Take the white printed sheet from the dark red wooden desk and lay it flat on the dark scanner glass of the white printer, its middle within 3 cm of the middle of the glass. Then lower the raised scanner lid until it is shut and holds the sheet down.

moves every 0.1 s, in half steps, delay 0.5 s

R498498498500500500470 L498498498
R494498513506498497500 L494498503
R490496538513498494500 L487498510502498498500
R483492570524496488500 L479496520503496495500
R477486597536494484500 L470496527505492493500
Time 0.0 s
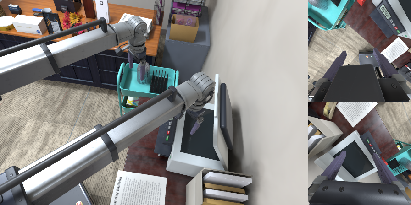C554 R543666344500600500439500579080e523603328 L491666411500600500561500420080e471603396

R470476620546494483500 L465496534507492493500
R464466631550496482500 L461496538507492491500
R460454634554498481500 L460496541507492491500
R456442632556498481500 L458494543509490491500
R452432623556500481500 L456494539509490493500
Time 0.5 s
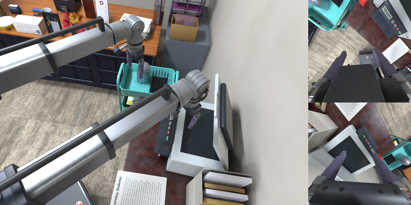C554 R540665355506599514437493577080e517603330 L488666414502600502563500422080e467603397

R451422613556504483500 L455494537509490493500
R449412603556506485500 L455494537507492493500
R450404593557508487500 L455492537509492493500
R450398583557510489500 L455492537509490493500
R450394569557514491500 L455492535509490493500
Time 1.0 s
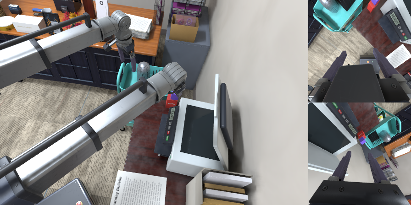C554 R531655387520582554433472568050e501603336 L478665424509599509568500427080e454603402

R453392552556516493500 L455492535509490493500
R454390540556518493500 L453490536509492493500
R457390525554520496500 L453490534509492493500
R459392510554522498500 L452490532509492493500
R465396493553524502500 L452490532509490493500
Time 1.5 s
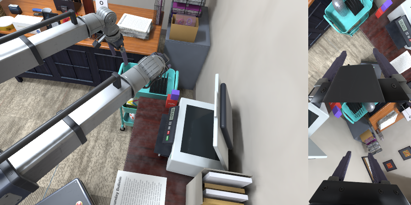C554 R519633409532548582433450555050e483603338 L468664434514598516574500433080e442603405

R466402479551526502500 L450490530509490493500
R470410464549530504500 L450490530509490495500
R471420454550532506500 L450490528509490495500
R474434439546534511500 L450488528511490494500
R478444426544536511500 L450488528511490492500
